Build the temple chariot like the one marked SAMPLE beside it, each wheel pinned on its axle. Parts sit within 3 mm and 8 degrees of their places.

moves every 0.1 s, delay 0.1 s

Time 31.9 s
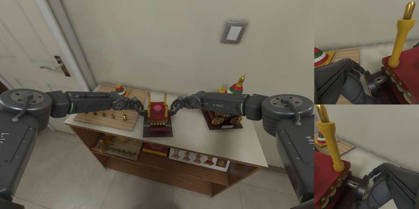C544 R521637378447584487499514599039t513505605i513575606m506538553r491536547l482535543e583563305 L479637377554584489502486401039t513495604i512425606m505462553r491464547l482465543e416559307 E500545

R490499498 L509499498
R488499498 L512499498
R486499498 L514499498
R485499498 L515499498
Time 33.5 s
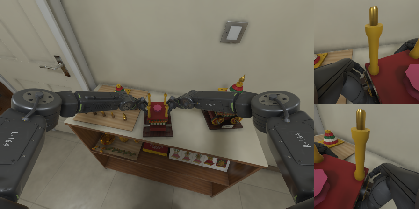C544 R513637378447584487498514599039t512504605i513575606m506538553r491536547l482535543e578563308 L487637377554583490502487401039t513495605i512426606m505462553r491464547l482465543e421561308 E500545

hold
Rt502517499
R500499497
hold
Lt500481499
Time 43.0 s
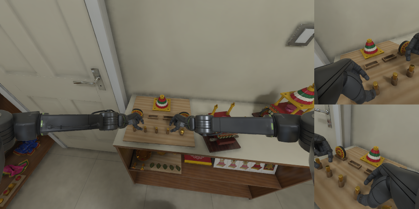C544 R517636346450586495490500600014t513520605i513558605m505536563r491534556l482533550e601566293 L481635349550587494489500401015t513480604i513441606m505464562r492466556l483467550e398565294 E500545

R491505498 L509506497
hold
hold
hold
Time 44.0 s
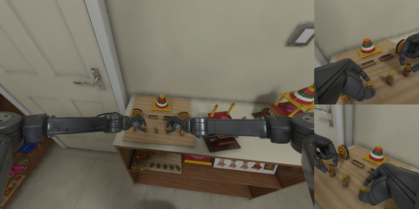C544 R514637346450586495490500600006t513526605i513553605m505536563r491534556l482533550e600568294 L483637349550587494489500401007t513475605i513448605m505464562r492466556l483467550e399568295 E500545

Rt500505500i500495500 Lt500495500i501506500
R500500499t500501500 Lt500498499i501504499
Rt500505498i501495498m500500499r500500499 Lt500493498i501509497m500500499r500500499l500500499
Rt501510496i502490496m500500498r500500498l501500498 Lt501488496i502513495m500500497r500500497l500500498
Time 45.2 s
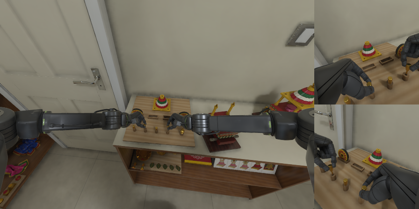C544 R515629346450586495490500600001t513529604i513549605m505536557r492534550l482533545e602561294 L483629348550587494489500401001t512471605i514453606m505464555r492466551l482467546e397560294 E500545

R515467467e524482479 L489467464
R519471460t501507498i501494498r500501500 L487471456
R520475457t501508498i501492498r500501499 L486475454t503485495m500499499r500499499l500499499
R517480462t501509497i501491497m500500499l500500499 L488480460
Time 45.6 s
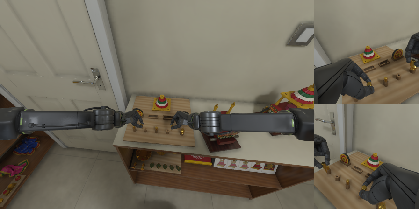C544 R519619336450586496491500600002t513529604i514549605m505538555r492535549l482534545e611556286 L480619338550587495489500401001t512471605i514453606m505463554r492466549l482467544e389556287 E500545

R513485470499499499500t501510497i501490497m500500498r500501498l500501499 L490486468
R509490480t501512497i502488496l500501499 L493491479
Rt501513496i502487495 L496495488r499499499l500499499
Rt501511496i502489496
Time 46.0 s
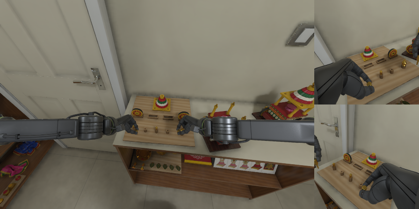C544 R524614327450587495490500600001t513530604i513549605m505538553r492536547l481535543e615554280 L476614328550587495489500401001t513471605i514453606m505462553r492466548l482466543e384555281 E500545

R500499498500500500500t501507498i501494498
Rt501505498i501495498
Rm500500501r500500501l501499501
B500499500
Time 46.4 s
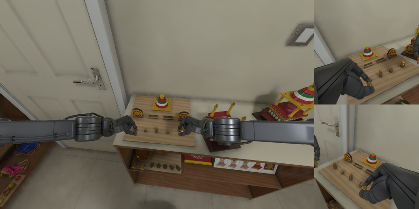C544 R524614327451587495490500600002t513529604i513550605m505538553r492536547l481535543e616554280 L476614327550587494489500401001t513471605i514453606m505462553r491465547l482465543e384555281 E500545

Rm500500502 B497493501
B492483503
L503499498 B486470506
B481459508
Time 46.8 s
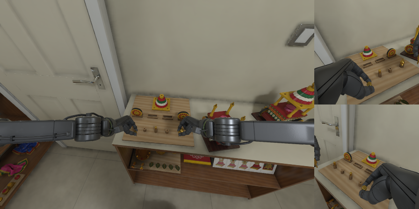C544 R525614326451587494490501599002t513529604i513550605m505537555r492536548l482534544e620554278 L477614327550586494489500401001t513471605i514453606m505462553r491465547l482465543e388555279 E500545

B477451510
B474446510
R500500500 B474443511
Lt504485495r500499499 B475444511
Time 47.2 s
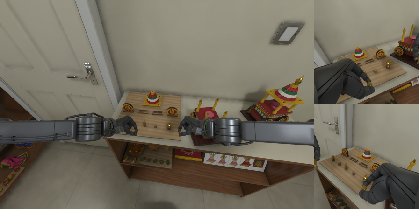C544 R524614327450587495490500600002t513529604i513550605m505537555r492536548l482534544e618554279 L476614327550587494489500401001t513471605i514453606m505462553r491465547l482465543e387555279 E500545

B477449510
B479456508
B484466506
B489477505
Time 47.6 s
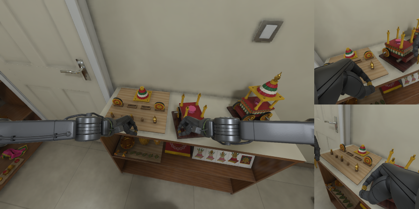C544 R523614327450587495490500599002t513529604i513550605m505537555r492536548l482534544e616554280 L476614328549587494489500401002t515472605i514453606m505462553r491464547l482465543e384555280 E500545

B495489502
B499492502
B501485503
Lt500485495 B502471506
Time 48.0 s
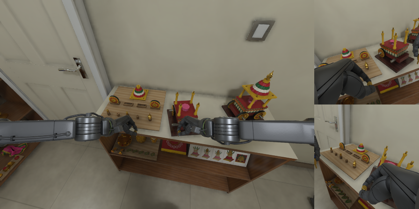C544 R524614327451587495490501599002t513529604i513550605m505537555r492536548l482534544e617554281 L476614328550586494489500401002t515472605i514453606m505462553r491464547l482465543e386555281 E500545

B502458508
B502448509
B502442510
B502441511
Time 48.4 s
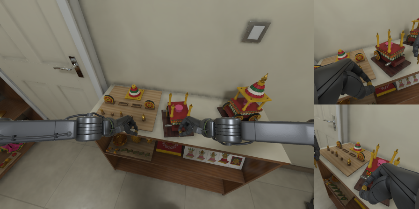C544 R525614327450587495490500600002t513529604i513550605m505537555r492536548l482534544e619554280 L477614328550587494489500401002t514472605i514453606m505462553r491464547l482465543e387555281 E500545

B502443511
B502448510
B502456509
B502467507
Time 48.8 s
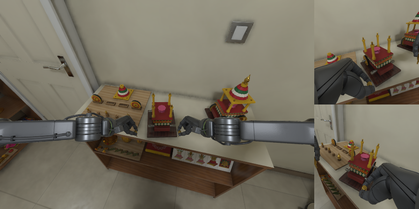C544 R524614327450587495490500599002t513529604i513550605m505537555r492536548l482534544e617554280 L476614328549587494489500401002t514472605i514453606m505462553r491464547l482465543e385555281 E500545

B501480504
hold
hold
hold
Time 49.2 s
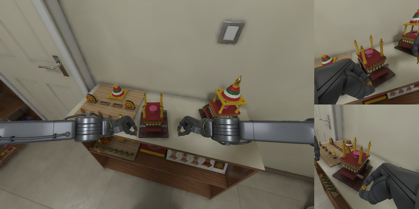C544 R523614327450587495490500599002t513529604i513550605m505537555r492536548l482534544e614554280 L475614327549587494489500401002t514472605i514453606m505462553r491464547l482465543e382555280 E500545

hold
hold
hold
hold
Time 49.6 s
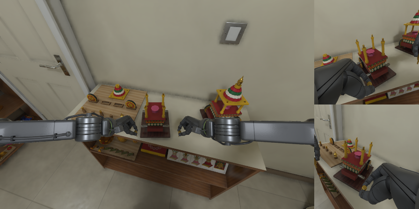C544 R524614327450587495490500600002t513529604i513550605m505537555r492536548l482534544e615554280 L476614328550587494489500401002t514472605i514453606m505462553r491464547l482465543e384555281 E500545

hold
R497500508 L498501508
R496502519 L497502519500500501500
R494504534501500500500 L495504534
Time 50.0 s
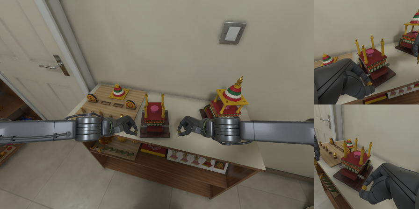C544 R524614328450587495490500599002t513529604i513550605m505537555r492536548l482534544e615554281 L476614329550587494489500401002t514472605i514453606m505462553r491464547l482465543e385555282 E500545

R491506546 L494506546500499502500
R490507554502500500500t501506498i501494498r500499501 L494507554500499502500e520490525
R489507558t501508498i501492498 L495508559500499502500
R489507560t501509498i501491497m500500499r500500499e466494533 L498507560
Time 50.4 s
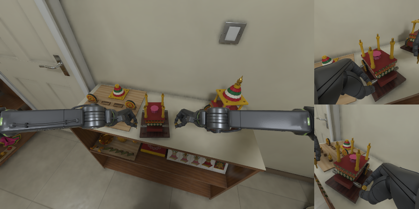C544 R521616343451587495490500599002t513529604i514549605m505537555r492535549l482534544e607553290 L474616343548588494489499401002t514472605i514453606m505462553r491464547l482465543e390552289 E500545

R489506560t501510497i501489496m500500498l500501499e462492534 L502506561
R489506560501500500500t502512497i502488496e458490533 L505506560501499501500e525495523
R490507558t502513496i502487496r499501499e470493522 L508506558e542495532
R489507551m500500499e455493527 L510508550e531497522
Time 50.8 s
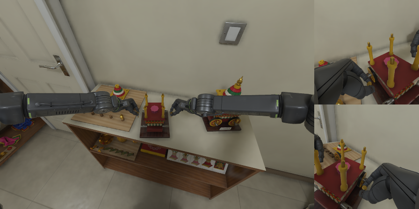C544 R517620362451587495489500599001t513530604i513549605m505538554r492535548l482535543e595551300 L475619363547588494490498401002t514472605i514453606m505462553r491464547l482465543e401551298 E500545

R489509541i502487495e459498522 L512509540e538501525
R488510527e468504517 L512511526
R489511515e480513510 L511512514t500485495e519506510
R492509505e489514505 L508509505
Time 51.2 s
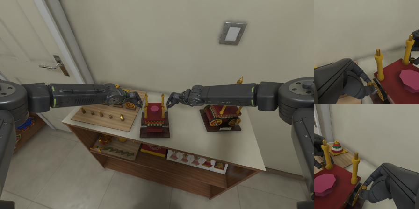C544 R514623375450587495489499599001t514530605i513549605m505538553r491536547l482535543e584551306 L479623376547588494490499401002t514472605i514453606m505462553r491464547l482465543e411551304 E500545

Rt500509497i501492497r500500499l500500499e494509503 L505504501
R498501499501500500500t500505498i501495498
Rm500500501r500500501l500499501
Rm500500502
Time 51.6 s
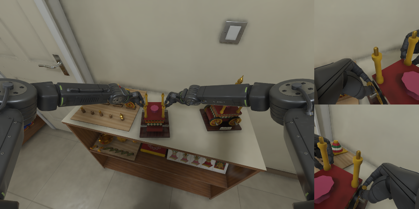C544 R512624376451587496489499599002t513529604i513549605m505538553r491536547l481535543e583553306 L480623377547588494490499400001t513471605i514453606m505462553r491464547l482465543e413551305 E500545

Rr500499502
R501500498 L501500498
R501501498500500501500 L502501497500501500500
R501502498
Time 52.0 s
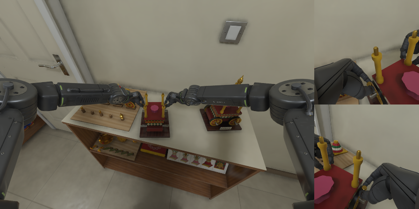C544 R512624376450587496489498599002t513529604i513549605m505538555r491535549l481534544e583553306 L480624377547588494490499401001t513471605i514453606m505462553r491464547l482465543e413551305 E500545

R501502498 L501502498
R501503498 L501503498
R500503498 L500503498
R500504498 L501503498
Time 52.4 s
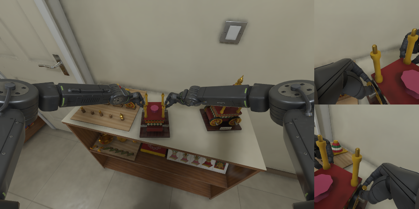C544 R513625376450586496489499599002t513529604i513549605m505538555r491535549l481534544e583553306 L480625377547588494489499401001t513471605i514453606m505462553r491464547l482465543e413552305 E500545

R500504498 L500504498
R500503498
hold
L501501498
